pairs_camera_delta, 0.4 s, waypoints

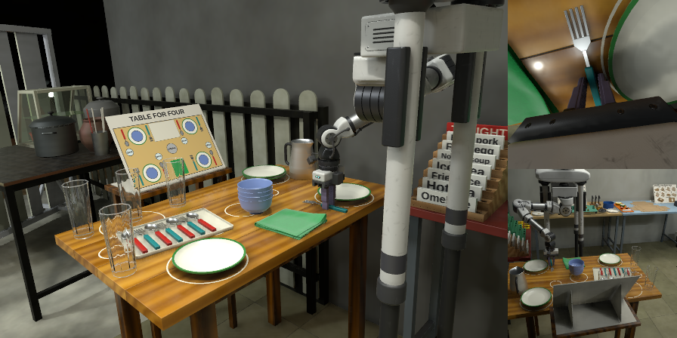R 241 114 1282, 5 96 27, 71 -22 66, 22. Base. Camera 1216, -5 -96 -27

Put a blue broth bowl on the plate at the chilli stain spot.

position x=-10 y=-30 z=-6 rotation rx=-0.2 ry=+0.1 rz=+0.3 | base forward=+0 left=+0 turn_left=+0.0
